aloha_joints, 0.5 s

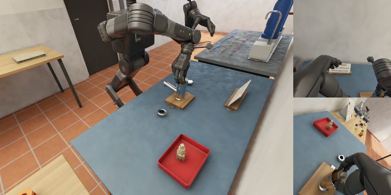R joints 109 14 -117 94 94 -102 162, 454 -128 141, 0 0 -100, 3 -100 0, 26, tips 17 26 124, 24 68 125, 6 68 125, -10 42 56, -22 42 51. L joints 43 32 -8 138 52 -95 76, 422 127 322, 21 -71 -67, -98 -18 -11, 96, tips 15 12 123, 21 -106 124, 4 -106 125, -13 -107 122, -28 -104 102. Torso joints 289. Base. Camera 762 -755 546, -54 59 -60, 77 64 -7
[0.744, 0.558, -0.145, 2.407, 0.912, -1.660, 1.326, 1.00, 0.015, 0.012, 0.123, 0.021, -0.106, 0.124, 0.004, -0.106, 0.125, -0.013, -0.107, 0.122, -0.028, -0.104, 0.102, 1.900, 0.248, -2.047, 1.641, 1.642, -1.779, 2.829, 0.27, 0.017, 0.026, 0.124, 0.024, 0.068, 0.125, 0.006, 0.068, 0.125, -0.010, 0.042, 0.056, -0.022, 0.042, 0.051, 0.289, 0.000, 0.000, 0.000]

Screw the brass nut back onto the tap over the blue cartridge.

[0.744, 0.558, -0.144, 2.407, 0.914, -1.660, 1.326, 1.00, 0.015, 0.012, 0.123, 0.021, -0.106, 0.124, 0.004, -0.106, 0.125, -0.013, -0.107, 0.122, -0.028, -0.104, 0.102, 1.892, 0.196, -2.079, 1.490, 1.827, -1.814, 3.005, 0.12, 0.018, 0.049, 0.117, 0.022, 0.056, 0.122, 0.006, 0.055, 0.121, -0.010, 0.042, 0.057, -0.021, 0.042, 0.051, 0.289, 0.000, 0.000, 0.000]
